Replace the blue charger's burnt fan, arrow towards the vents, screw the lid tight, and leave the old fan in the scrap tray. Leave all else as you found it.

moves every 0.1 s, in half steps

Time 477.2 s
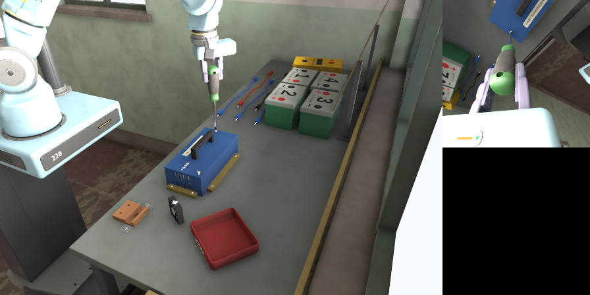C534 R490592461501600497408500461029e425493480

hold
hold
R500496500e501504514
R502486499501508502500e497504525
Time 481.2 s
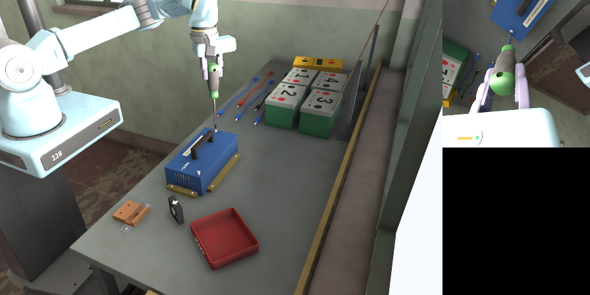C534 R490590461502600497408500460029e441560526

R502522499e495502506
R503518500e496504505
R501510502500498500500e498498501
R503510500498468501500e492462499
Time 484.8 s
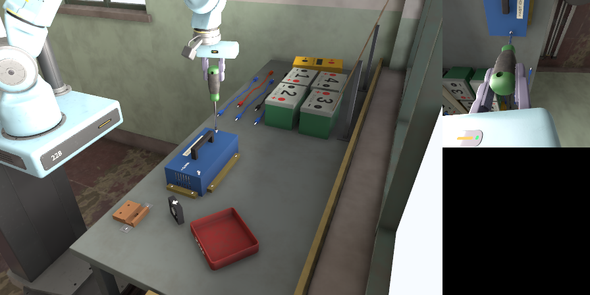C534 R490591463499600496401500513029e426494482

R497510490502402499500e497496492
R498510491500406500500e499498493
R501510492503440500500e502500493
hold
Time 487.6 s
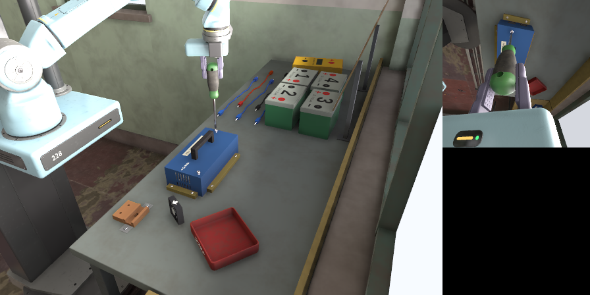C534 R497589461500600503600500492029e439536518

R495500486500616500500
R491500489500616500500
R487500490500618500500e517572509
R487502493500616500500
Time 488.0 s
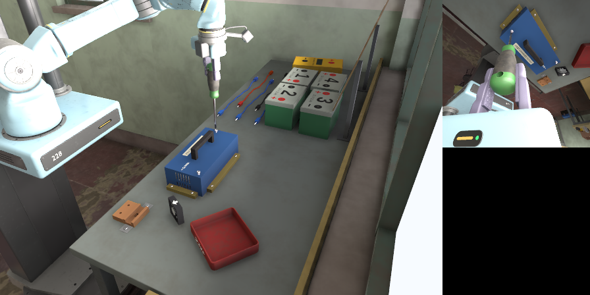C534 R495589459503600501547500412029e442551521

R486502495500612500500
R489500499500604500500e506546505
R488500501500594500500e499518506
R488500504500594500500e491504512
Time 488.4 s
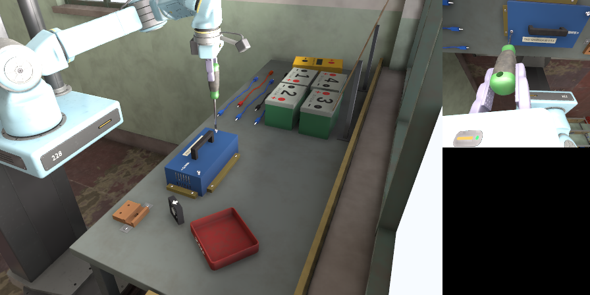C534 R492590459503600499472500404029e444560522

R488500504500592500500e490496510
R491500505500594500500e492498509
R490500510499594498500e492500509
R491498512499588498500e488502514
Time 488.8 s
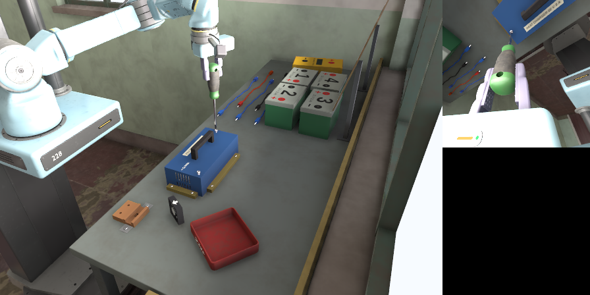C534 R490590460502600497416500446029e442560525

R498500507500552500500e493500508
R500500503500520500500
hold
hold
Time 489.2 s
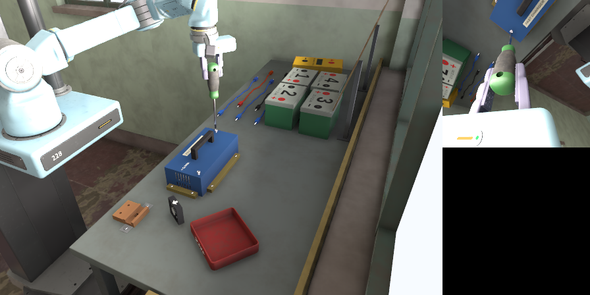C534 R490589461502600497408500460029e441560526

R502512499e500500500
R502522499e498498501
R500516500
R502510499501494502500
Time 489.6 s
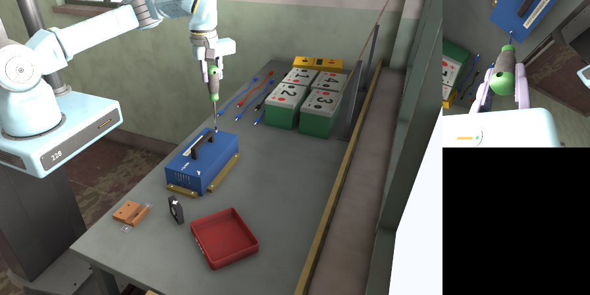C534 R490591461502600497409501460029e440560526

R505510496500460503500e490450497
R506510495500432503500e479408493
R505510496501450502500e484430492
R502510499501480502500
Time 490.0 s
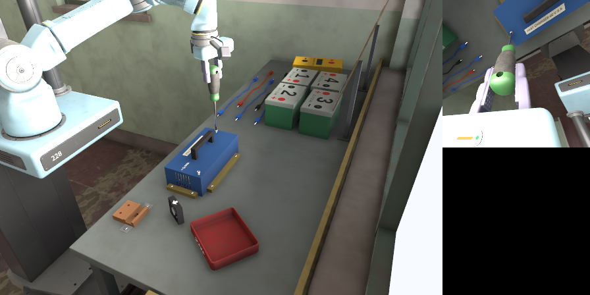C534 R491591460503600497427500432029e437546525

hold
hold
R504510495501452502500
R508510491501404502500
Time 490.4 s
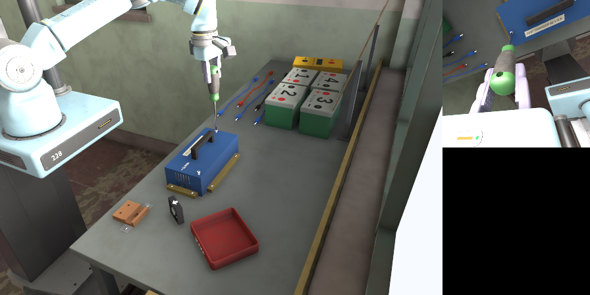C534 R491591459504600498446500416029e437543524

R510510490501390502500
R512510493500388503500
R514510495500386503500
R516510501498388504500
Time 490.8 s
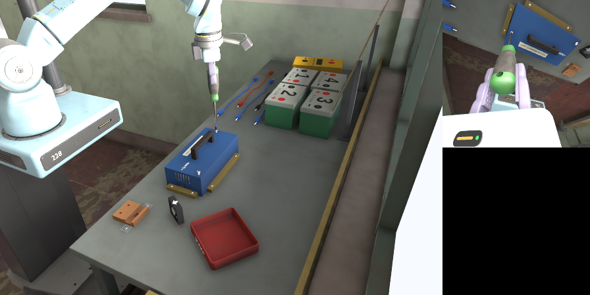C534 R494591458505600502526501403029e436528516

R514510502497386502500
R512510503498384501500e496446452
R511510504498388501500e496450452
R512510509497386502500e496458455
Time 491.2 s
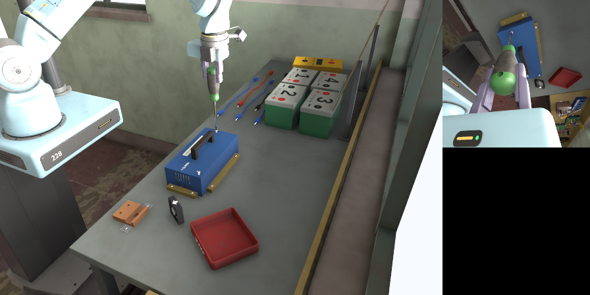C534 R497591459502600505590500456029e434516506

R509510511496384501500
R506510511497386500500
R502510509499386498500
R502510509499388498500e492470463
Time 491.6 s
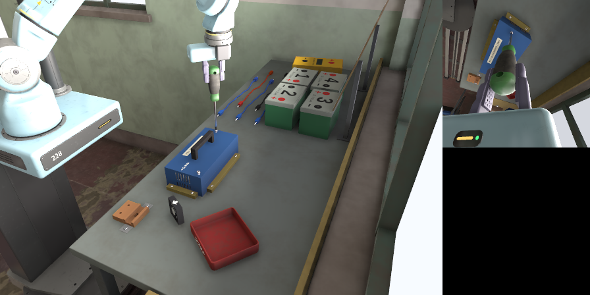C534 R497591462498600505592500539029e433508497

R497510510498386497500e490470465
R496510511498386497500e488472469
R495510509498386497500e487474470
R492510509498386497500e485476468
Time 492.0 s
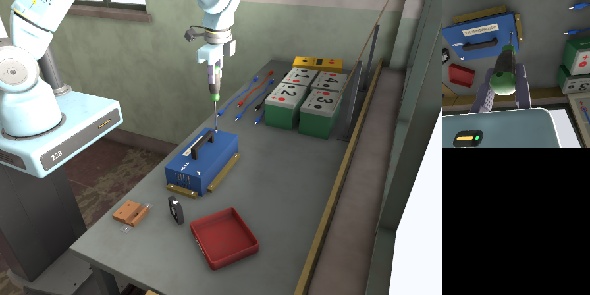C534 R496591465495600502532500595029e431502489

R489510506499386496500e484474467
R486510501501386494500e487476470
R488508497502390496500e486484483
R490510497500394497500e489490493
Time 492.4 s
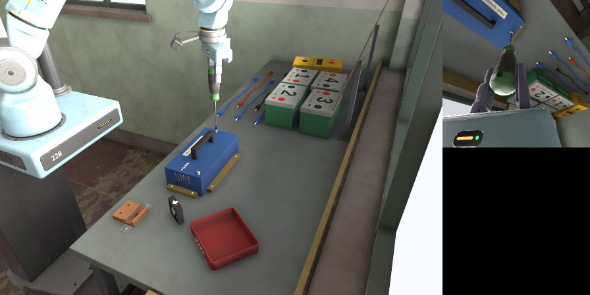C534 R493591465496600499460499592029e428497483

R492510496500398497500e490492497
R491510495500396497500e492492499
R494508492502396499500e492492496
R494510492502398499500e495494494
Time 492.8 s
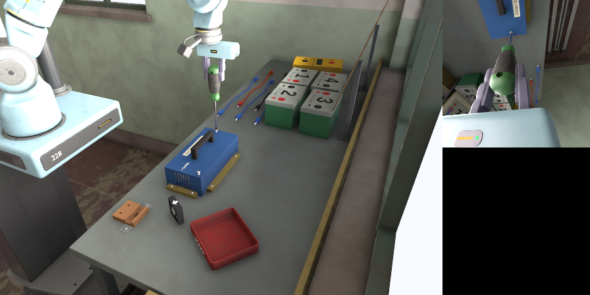C534 R491591464498600496405499530029e426495482

R493510488503402498500e494494492
R496510488503404498500e497496492
R500508487503408500500e503500490
R502508493501440502500e505500494
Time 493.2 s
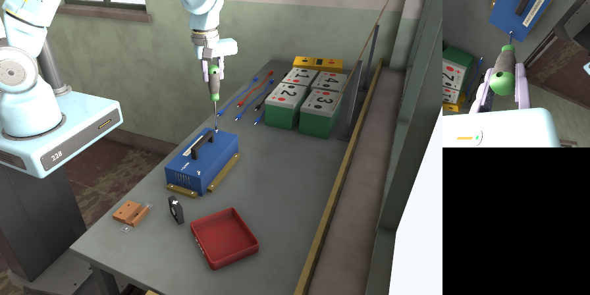C534 R490591461501600496407500464029e425494481

hold
R500510503500494500500
hold
hold
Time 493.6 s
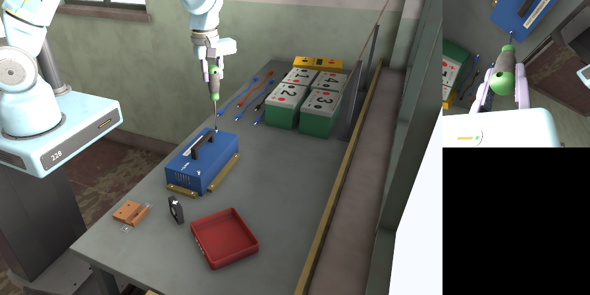C534 R490591461502600496408500460029e425493481

R501508507501542502500
R500508510501576502500
R500510510500556500500
hold
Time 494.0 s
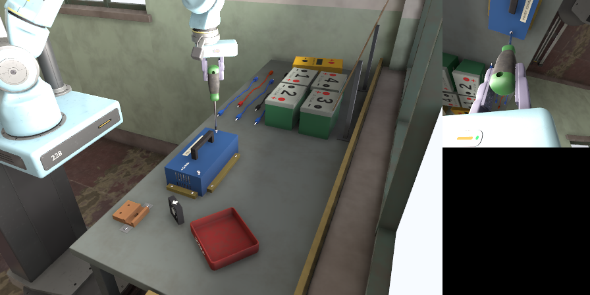C534 R490591462500600495400500496029e425495486

hold
hold
R500508497503482500500e503504500
R501508494503466500500e502506506
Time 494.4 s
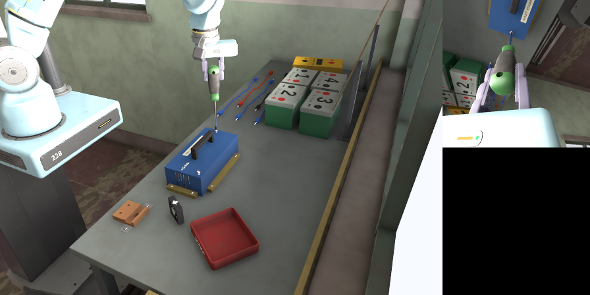C534 R490591462500600497401500487029e425496486

R500510500500472500500
hold
hold
hold
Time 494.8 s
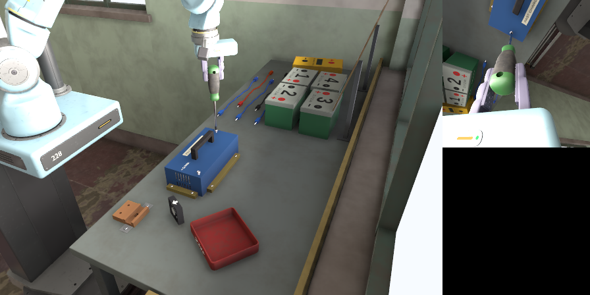C534 R490591462501600496402500479029e425496487

R502510499503494500500
R500510497503488500500e506502501
Re504504505
R501510502500490500500
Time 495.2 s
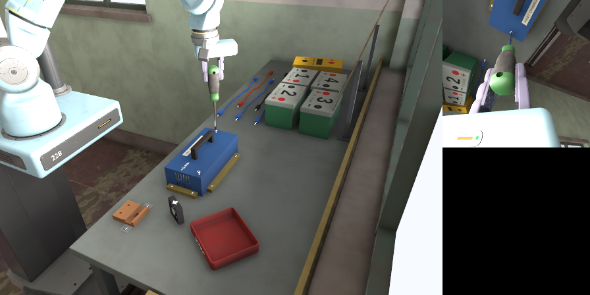C534 R490591461501600497403500478029e425496488

hold
hold
R502510506500532500500
R500510513499572498500
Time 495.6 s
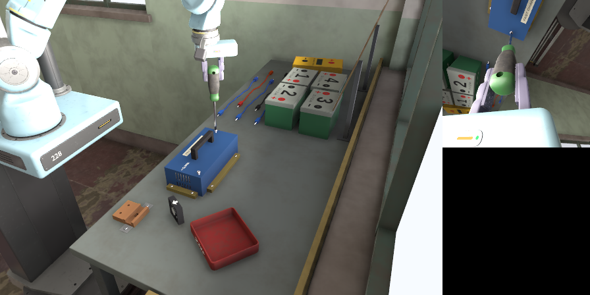C534 R490591462500600497400499495029e426497489

R502510516499590498500
R504510512500580500500
R502510503500508500500
R497510492502430499500
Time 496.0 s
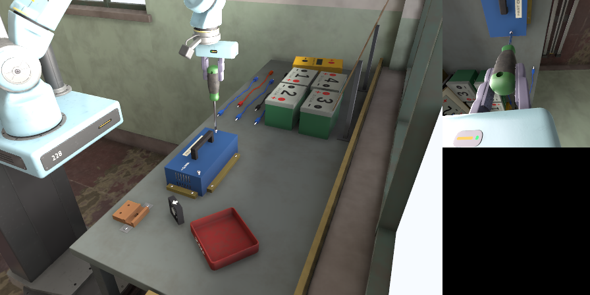C534 R490591463499600495402500521029e426501497

R499510486503392500500
R502510486503390500500e501472436
R504508495500430500500e500484457
Re503498485
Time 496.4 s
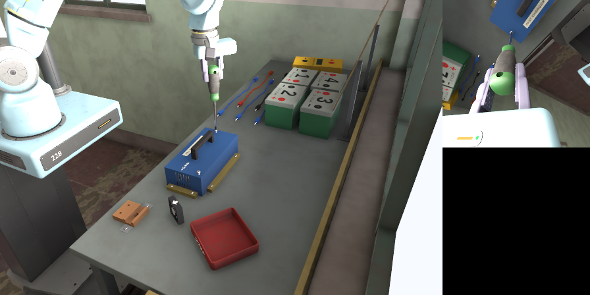C534 R490591461501600496408500462029e425495486

hold
hold
R500496500e498500507
R498484501502502499500e494500515
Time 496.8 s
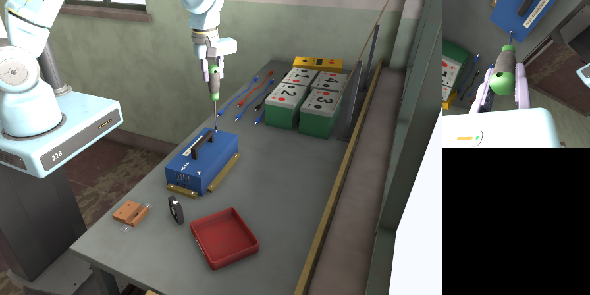C534 R490591461501600496408499461029e425495486

R497478502502524499500e492504522
R499482506500550500500e496510528
R500490510500580500500
R503492513500602500500
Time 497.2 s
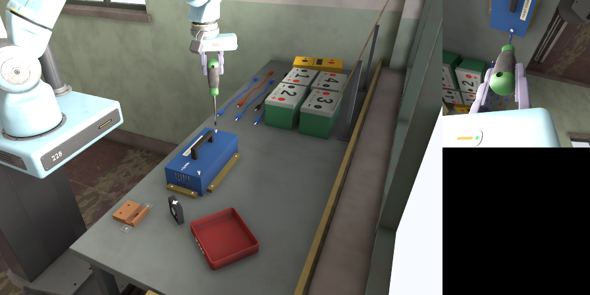C534 R490587463500600497400500507029e423497493

R505490514500612500500
R510490513498612501500
R509490511500612500500
R512490509500614500500
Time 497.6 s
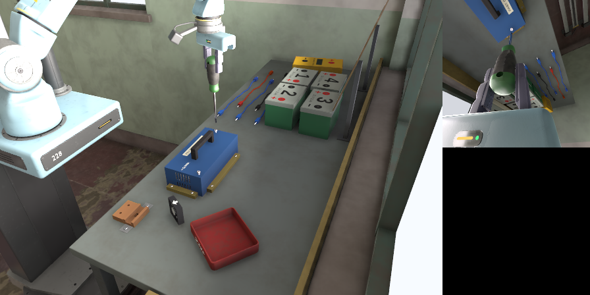C534 R492585465498600498440500580029e426506505

R514490505500616500500
R514492502500616500500
R513492500500614500500
R515490496500616500500
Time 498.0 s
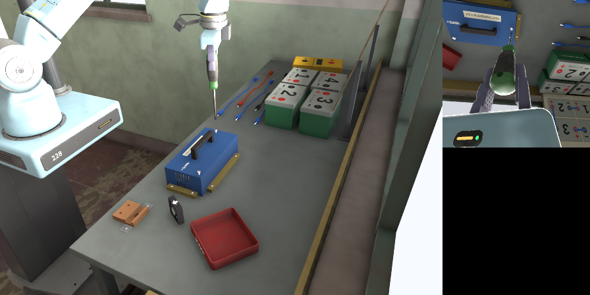C534 R495582466497600500524500597029e430517513

R516492488501616502500
R512492486500616500500
R508492481500616500500
R506490478497610500500
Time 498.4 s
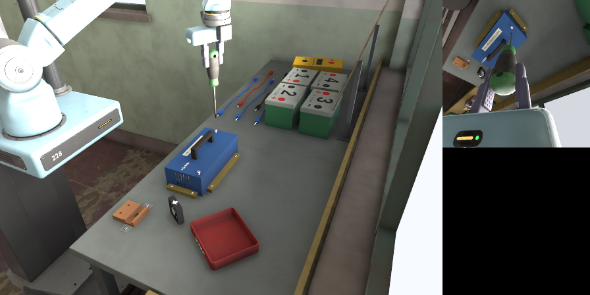C534 R497580463499600502590500544029e436529516

R501494446490600497500
R498498413485588497500
R502502395480578500500e551542458
R507504385478572504500e551518438
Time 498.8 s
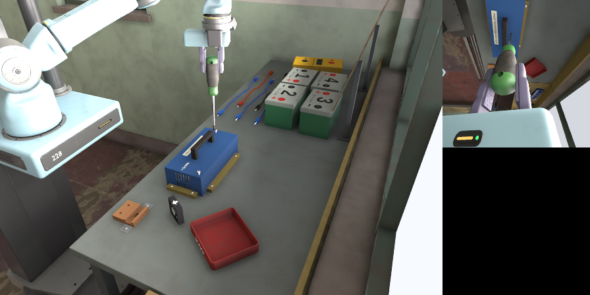C534 R498580444497600491598501479029e445540512

R512504385479566506500e548506425
R513504386482562506500e548504415
R516512394483558508500e548512409
R518526405485550509500e541512412
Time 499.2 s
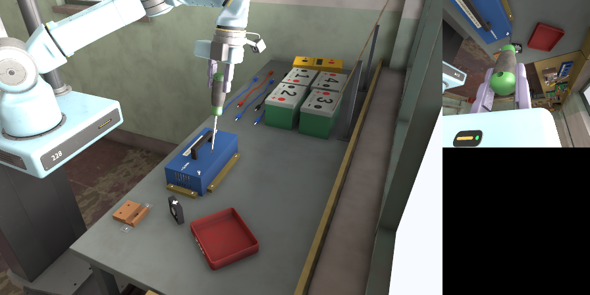C534 R501582419485597481578500438029e456542494

R512552437492530506500e521510446
R506576475497512502500e508508478
R502586499e503510500
R501588504e504516505
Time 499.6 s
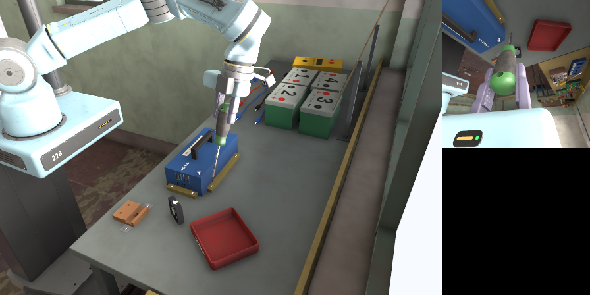C534 R503596414481596480572500431029e460544487

R498576501e504516502
R498556501e503512500
R501530502e500502500
hold
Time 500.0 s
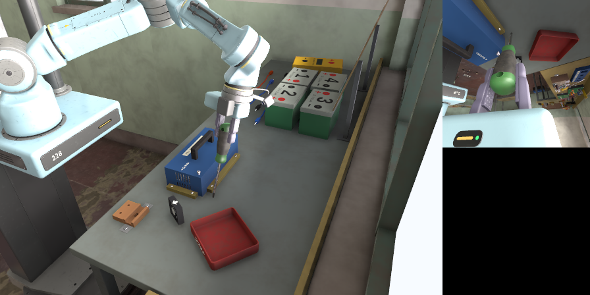C534 R503609414481596480572500431029e461547487

R500500500
hold
R501500502502500499504
R515510519504500495500
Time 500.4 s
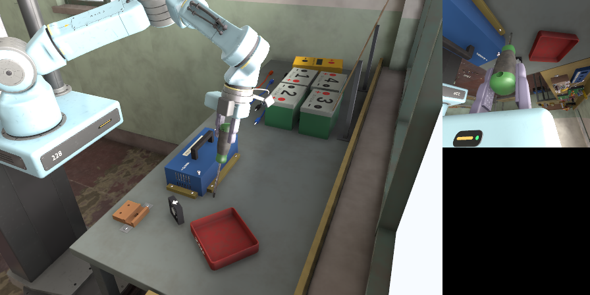C534 R503609414481596481572500431029e461547486

R530522532508500491500
R544536544513500487500e501496494
R548548549518500484500e501492489
R546552546519500482500
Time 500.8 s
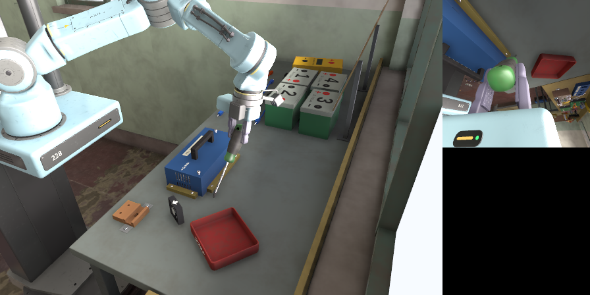C534 R512616423490599489572500431030e461547486

R543556542519500482500
R539560541516500482500
R533562535516500482500
R529568531516500485500
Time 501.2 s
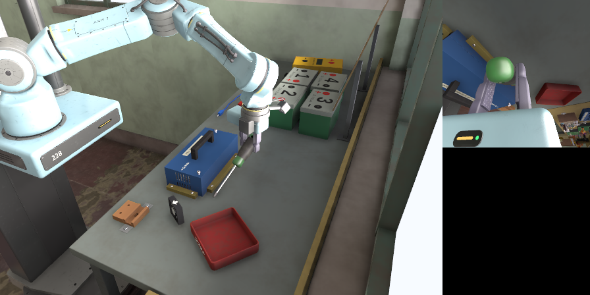C534 R519629431501600501572500431030e462553486

R525570526513500487500
R519570521508500491500e509524485
R514564515e506516482
R509546508
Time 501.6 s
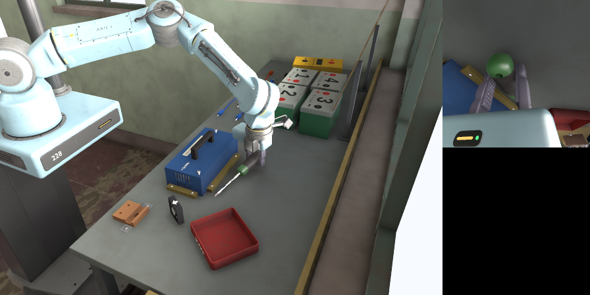C534 R523643435504600505572500430030e464559483

R505530506
R504518505
R502508499505498496510
R502504499504498495509
